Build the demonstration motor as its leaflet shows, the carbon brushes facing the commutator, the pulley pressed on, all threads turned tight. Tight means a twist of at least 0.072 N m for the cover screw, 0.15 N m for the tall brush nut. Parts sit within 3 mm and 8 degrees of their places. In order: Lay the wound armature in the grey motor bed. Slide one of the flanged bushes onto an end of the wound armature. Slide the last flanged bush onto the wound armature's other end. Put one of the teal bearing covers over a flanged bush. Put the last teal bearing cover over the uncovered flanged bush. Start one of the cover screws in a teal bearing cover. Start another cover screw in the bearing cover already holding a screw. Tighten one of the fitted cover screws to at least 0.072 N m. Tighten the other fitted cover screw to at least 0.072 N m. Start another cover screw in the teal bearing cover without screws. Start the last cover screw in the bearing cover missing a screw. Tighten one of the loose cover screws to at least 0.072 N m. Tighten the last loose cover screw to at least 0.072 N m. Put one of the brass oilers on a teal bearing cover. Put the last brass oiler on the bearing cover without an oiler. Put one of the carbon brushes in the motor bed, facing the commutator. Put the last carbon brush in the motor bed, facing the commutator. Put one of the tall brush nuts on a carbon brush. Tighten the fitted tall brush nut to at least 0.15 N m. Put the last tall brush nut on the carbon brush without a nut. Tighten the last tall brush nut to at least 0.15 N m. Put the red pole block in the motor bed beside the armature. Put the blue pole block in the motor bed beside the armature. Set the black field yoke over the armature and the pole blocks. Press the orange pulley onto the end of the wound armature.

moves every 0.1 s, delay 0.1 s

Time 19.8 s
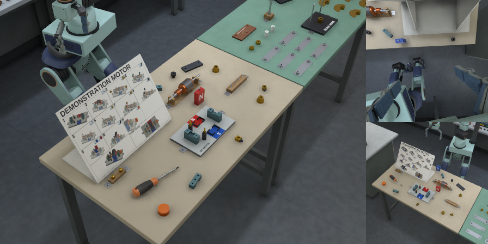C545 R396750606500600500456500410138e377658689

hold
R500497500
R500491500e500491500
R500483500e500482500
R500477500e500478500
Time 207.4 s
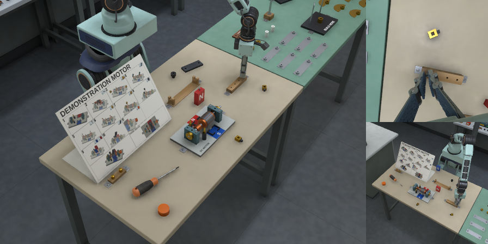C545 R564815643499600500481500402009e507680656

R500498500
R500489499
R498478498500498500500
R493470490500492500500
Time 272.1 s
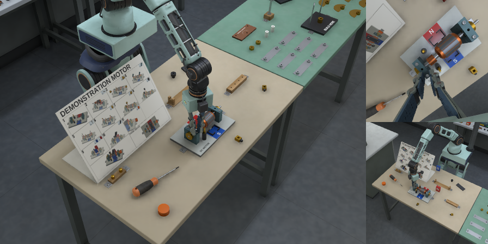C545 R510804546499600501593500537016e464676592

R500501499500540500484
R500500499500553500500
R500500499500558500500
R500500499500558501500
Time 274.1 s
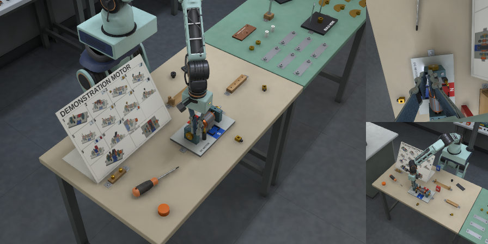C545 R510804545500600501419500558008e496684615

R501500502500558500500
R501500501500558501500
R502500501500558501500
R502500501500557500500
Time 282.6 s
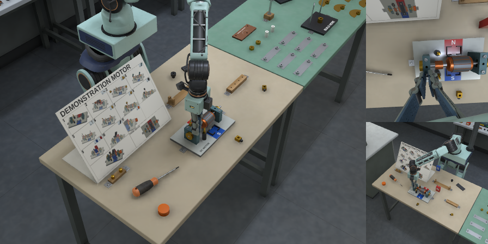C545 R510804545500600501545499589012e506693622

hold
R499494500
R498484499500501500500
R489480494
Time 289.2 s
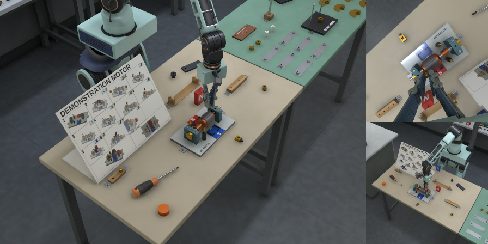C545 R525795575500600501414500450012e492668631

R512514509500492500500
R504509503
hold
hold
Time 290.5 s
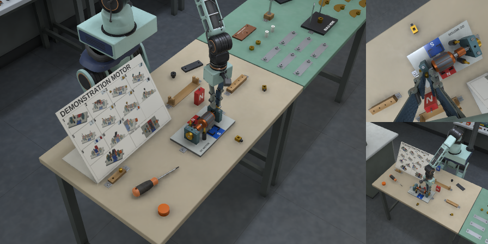C545 R530801579499600501419500441012e495671632

R500503500
R500505500
R500505500
R500503500
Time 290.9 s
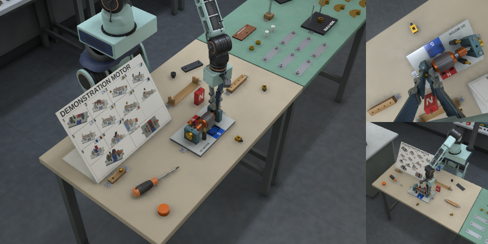C545 R529803579499600501419500441012e496672631

hold
hold
R500500500
hold
hold
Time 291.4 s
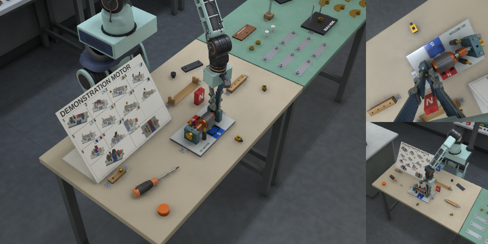C545 R529803579499600501419500441012e496672631

hold
R500500500500500500512
hold
hold
hold
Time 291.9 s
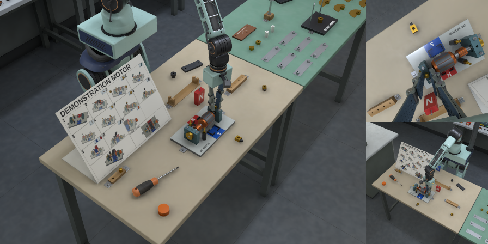C545 R529803579499600501419500441024e496672631

R500497500
R500488500
R494480496500502500500
R482479486500504500500
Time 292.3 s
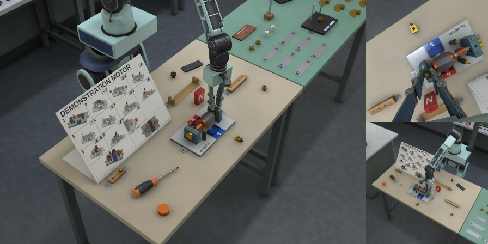C545 R529801579499600501419500441024e495671632

R469485475500506500500
R459496468500509500500
R454504465501511500500
R453506464501512500500
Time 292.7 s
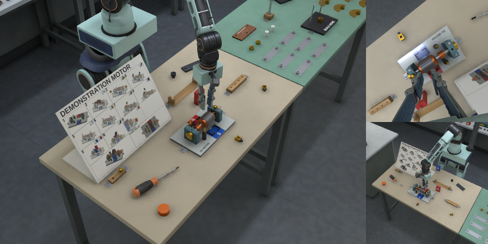C545 R517795569500600500414500449024e489667628

R454506464500513500500
R454505465499513500500e491507477
R453506464500514500500
R454506464500514500500
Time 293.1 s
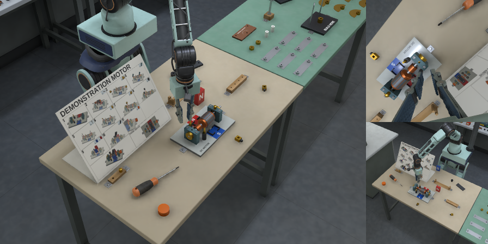C545 R497797553500600501406501466024e483668616

R454506464499515501500
R453506464499515501500
R455505465500514500500
R453505463500514500500
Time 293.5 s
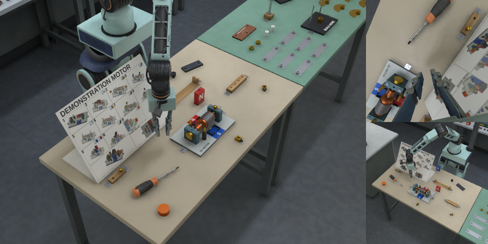C545 R477800538500600501401500488024e477673604

R453506464499513500500
R454506465499512500500e483520473
R456506466499510500500
R460508469499508500500
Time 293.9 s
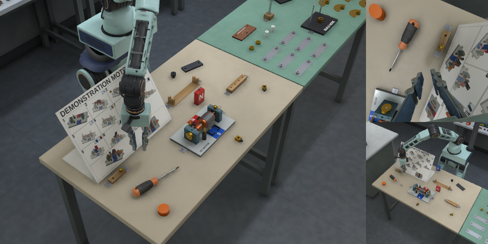C545 R456803522500600501400500509024e469682591

R467510475499507500500
R480515484499504500500
R490516492500502501500
R496510497
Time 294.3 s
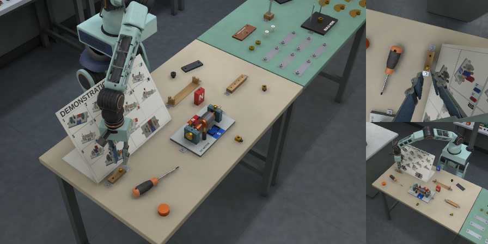C545 R442807511501600501402501519024e461690581

R499503499499501500500
hold
hold
hold
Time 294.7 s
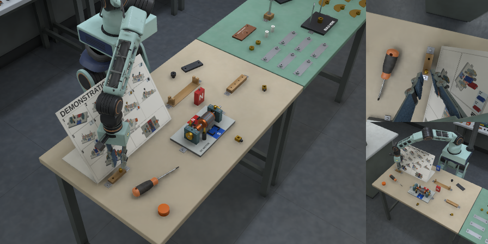C545 R440810510500600501402500520024e461693580

R502509500
R503517500
R502518500
R500512500
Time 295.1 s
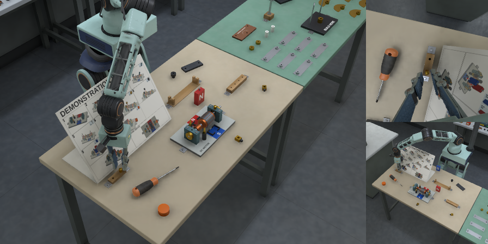C545 R441814510500600501402500520024e461695579

R499507500
hold
R500500500
hold
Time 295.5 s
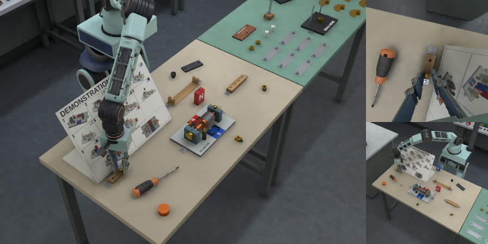C545 R441817510500600501402500520024e461697578

R500500500500499500476
R500500500
hold
hold
hold
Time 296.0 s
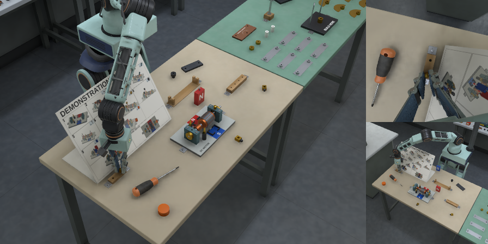C545 R441817510500600501402500519012e461697578

hold
R501498500
R502489501500499500500
R505479503500497500500
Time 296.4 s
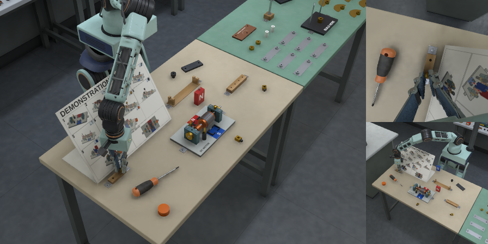C545 R441816510500600501402500519012e461696578

R518476511500494500500
R531477518500490500500
R542483525501486501500e523478524
R548487529501483500500e526481526
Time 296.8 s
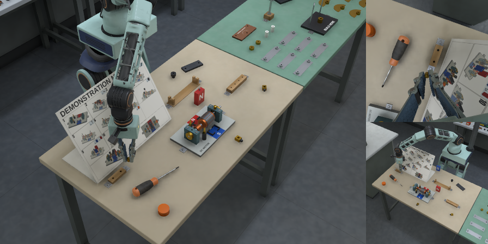C545 R451806516500600500400500507012e465687585

R551490531501481500500e523481527
R549490530501480500500e518483526
R550489529501479500500
R551489530500479500500
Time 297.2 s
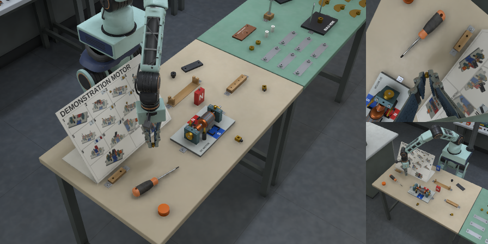C545 R476801531500600500404500474012e476677599

R552489531500480500500
R550490530501481500500
R546492527501484500500
R540495524501488500500
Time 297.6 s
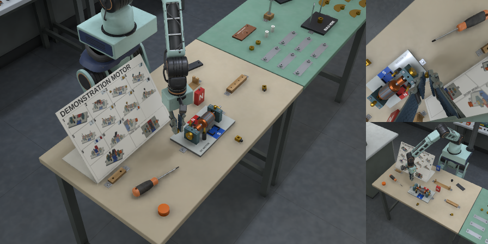C545 R495797542500600500414500449012e481673608

R528504517500492500500
R518512510500495499500
R508511505
R502505500
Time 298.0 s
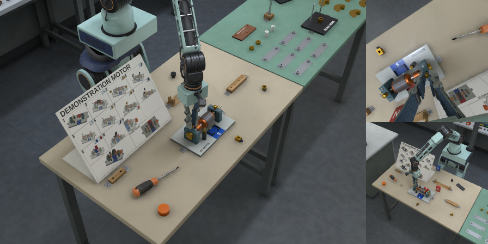C545 R506800549500600501420500440012e485673613

R500501500
hold
hold
R500501500
R500503500
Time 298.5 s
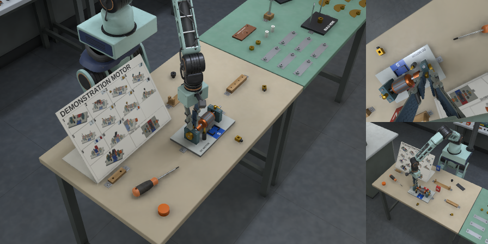C545 R506800549500600501420501441012e486674612

R499504500
R499504500
R500504500
R500504500
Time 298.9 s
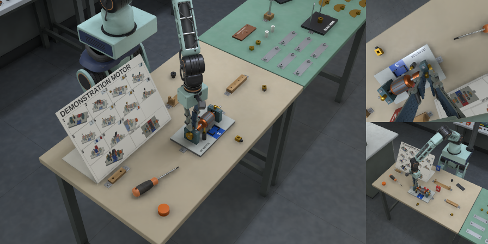C545 R506802549500600501420501441012e486674611

R500504500
R500505500
R500504500
hold
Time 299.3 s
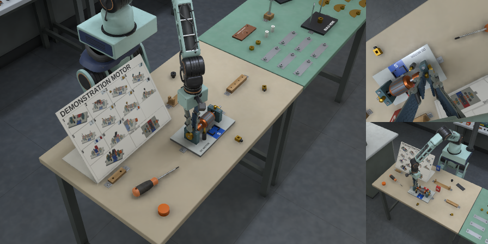C545 R506803549500600501420501441012e486675611

hold
R500500500
hold
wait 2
R500500500500500500512
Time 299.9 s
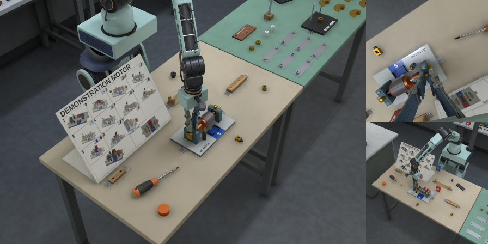C545 R506803549500600501420501441012e486675611

hold
hold
hold
R500496500500499500500
